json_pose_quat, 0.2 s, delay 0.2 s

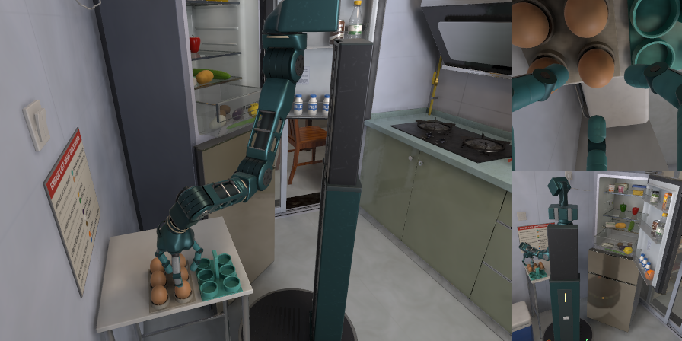R 326 387 911, 1 0 -100, -97 24 -1, 56, tips 0 -37 153, 31 18 152, -31 18 152. Base. Camera 16 1031 1529, 14 -90 -42, -99 -14 -2
{"arm": {"position": [0.326, 0.387, 0.911], "rotation": [0.004, -0.616, 0.788, -0.001], "gripper": 0.056, "thumb": [0.000, -0.037, 0.153], "index": [0.031, 0.018, 0.152], "middle": [-0.031, 0.018, 0.152]}, "base": [0.000, 0.000, 0.000]}

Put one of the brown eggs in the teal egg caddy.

{"arm": {"position": [0.326, 0.387, 0.899], "rotation": [0.003, -0.615, 0.788, 0.001], "middle": [-0.032, 0.018, 0.152]}}
